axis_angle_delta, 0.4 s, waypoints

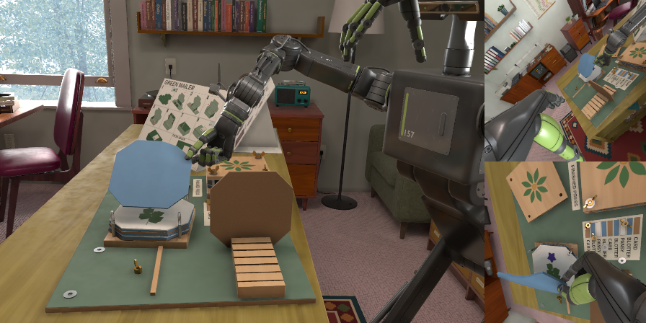R 650 -210 181, 91 28 -31, -22 -32 -92, 0, tips 16 39 124, 17 53 126, 6 45 63, -10 43 56, -22 42 51. L 461 202 460, 0 0 -100, -83 56 0, 96, tips 15 12 123, 21 -106 124, 4 -106 125, -13 -107 122, -28 -104 102. Base. Camera 998 764 508, -43 -85 -31, -90 44 2

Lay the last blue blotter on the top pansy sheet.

right position: 0.2 0.1 -2.6; rotation: 1.00 0.02 0.00 5.9; thumb: 0.5 2.3 -1.0; index: 0.3 -2.2 -1.0; middle: 0.0 -0.1 0.1; ring: 0.0 -0.1 0.0; little: 0.1 0.0 0.0
left position: 0.0 0.0 0.0
base: 0.0 0.0 0.0
